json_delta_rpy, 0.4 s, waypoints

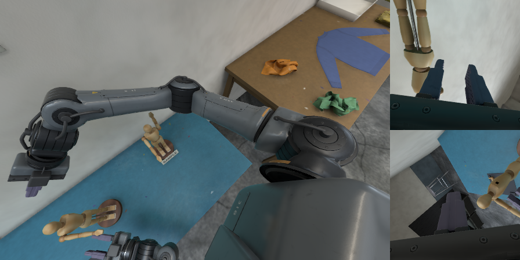R 573 202 397, 19 81 -56, -46 -43 -78, 0. L 409 319 170, 90 44 5, -44 88 16, 37. Base. Camera 193 -50 809, 22 -34 -91, -83 -55 0

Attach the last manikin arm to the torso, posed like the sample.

{"right": {"position": {"x": -3.3, "y": -50.2, "z": 77.0}, "rotation": {"roll": 10.1, "pitch": -12.2, "yaw": -17.4}}, "left": {"position": {"x": -39.3, "y": 79.9, "z": -35.2}, "rotation": {"roll": -6.6, "pitch": 19.4, "yaw": -10.3}}, "base": {"forward": 0.1, "left": 0.0, "turn_left": 0.0}}
